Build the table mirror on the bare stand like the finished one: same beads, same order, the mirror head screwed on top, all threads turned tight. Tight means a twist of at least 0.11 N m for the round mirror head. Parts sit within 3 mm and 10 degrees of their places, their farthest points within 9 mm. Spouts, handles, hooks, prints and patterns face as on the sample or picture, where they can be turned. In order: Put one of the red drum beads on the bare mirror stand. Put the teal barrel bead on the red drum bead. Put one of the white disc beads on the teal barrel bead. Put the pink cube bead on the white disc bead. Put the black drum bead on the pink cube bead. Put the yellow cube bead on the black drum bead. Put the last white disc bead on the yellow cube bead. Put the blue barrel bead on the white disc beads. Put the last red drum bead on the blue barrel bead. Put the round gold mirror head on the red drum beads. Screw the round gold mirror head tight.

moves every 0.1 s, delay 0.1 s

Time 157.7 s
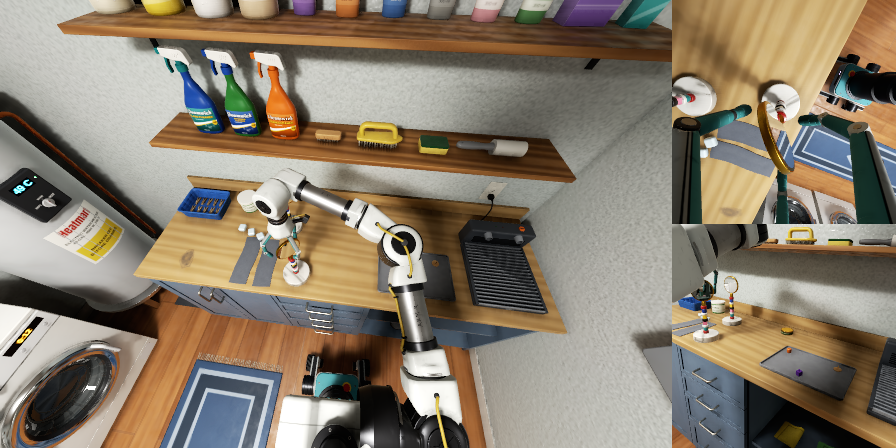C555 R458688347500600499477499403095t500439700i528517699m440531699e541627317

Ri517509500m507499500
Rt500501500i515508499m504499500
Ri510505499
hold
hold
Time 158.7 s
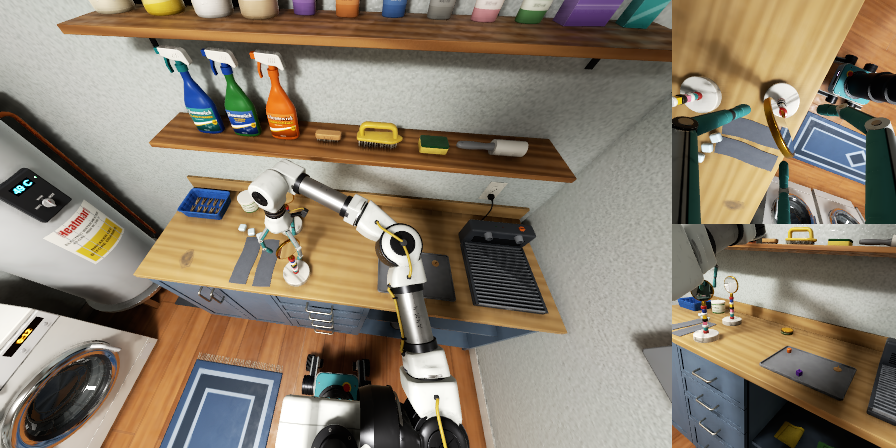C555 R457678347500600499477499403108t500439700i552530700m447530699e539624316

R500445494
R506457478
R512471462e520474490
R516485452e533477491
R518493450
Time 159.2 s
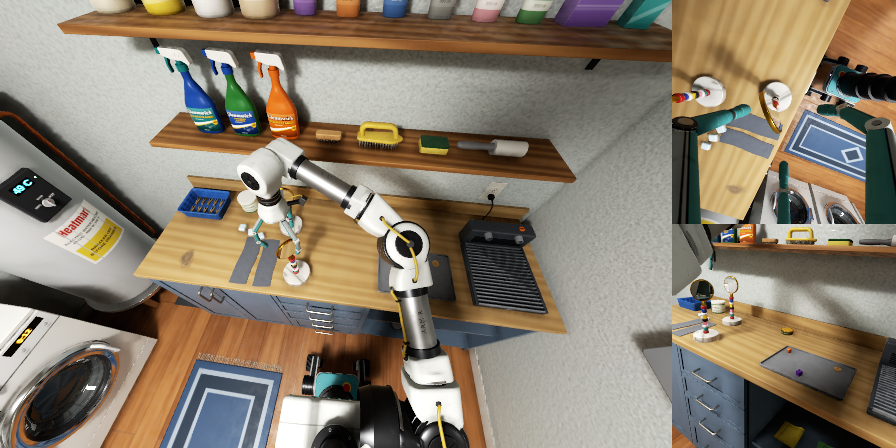C555 R460660340500600499477499403108t500439700i552530700m447530699e539614311

R516498454
R513499461
R507500474
hold
hold
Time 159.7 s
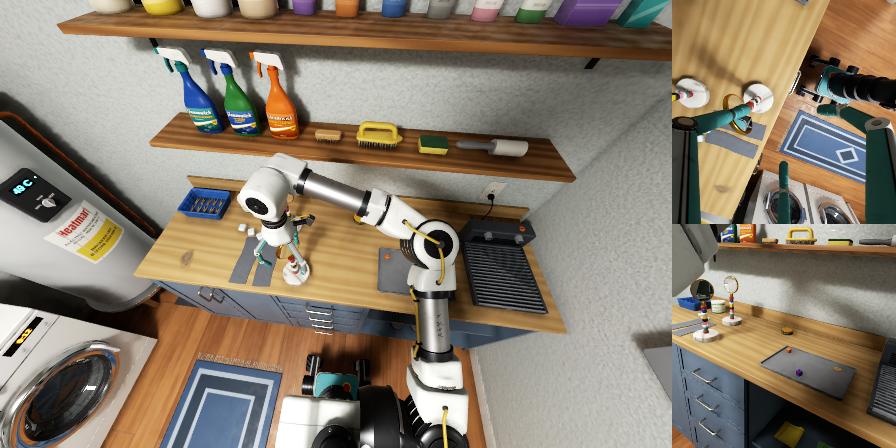C555 R466659324500600500477500403108t500439700i552530700m447530699e551608309

hold
R499499499
hold
hold
hold
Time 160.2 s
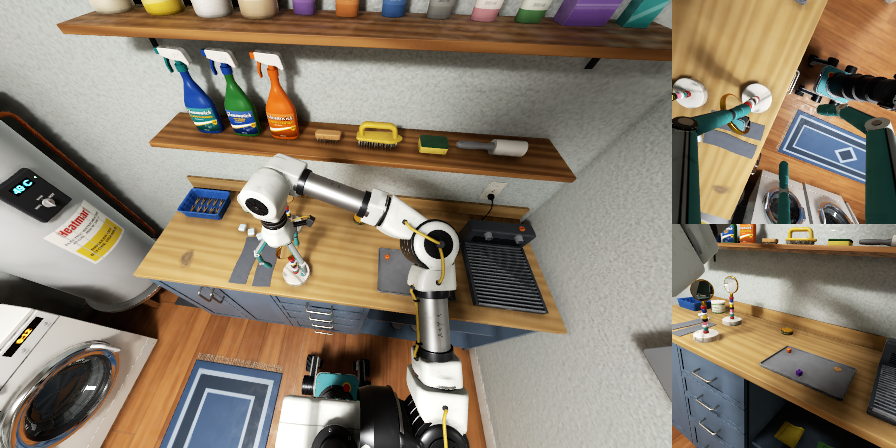C555 R466659324500600499477499403108t500439700i552530700m447530699e550608309

hold
hold
hold
hold
hold
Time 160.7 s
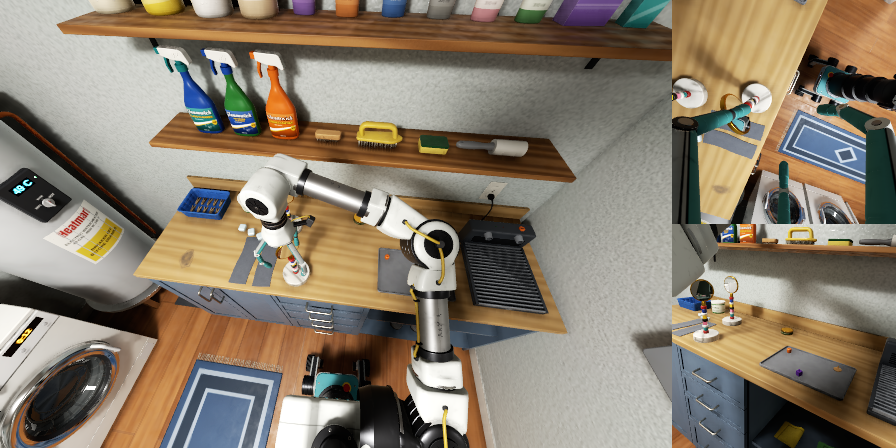C555 R466659324500600499477499403108t500439700i552530700m447530699e551608309

done
